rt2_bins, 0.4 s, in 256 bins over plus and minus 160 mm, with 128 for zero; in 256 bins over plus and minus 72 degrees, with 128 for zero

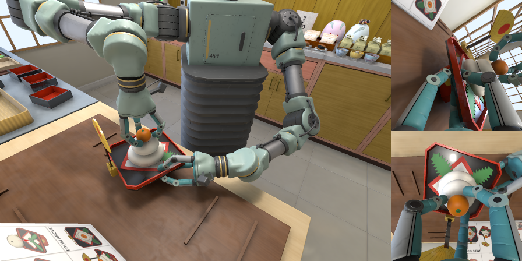R 404 -282 158, 0 0 -100, 95 32 0, 45, tips 0 -29 146, 37 0 144, -7 24 142. L 458 -226 75, -5 -99 -12, -1 -12 99, 0, tips 0 11 143, 7 -5 149, -2 -5 145. Base. Camera 816 -183 515, -77 10 -63, 8 100 5

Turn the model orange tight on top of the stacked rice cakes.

0 127 130 132 128 126 133 119 128 120 129 126 141 130 113 124 130 128 128 128 128 128 128 185 128 128 128 128 128 128 128 128 128 128 128 128
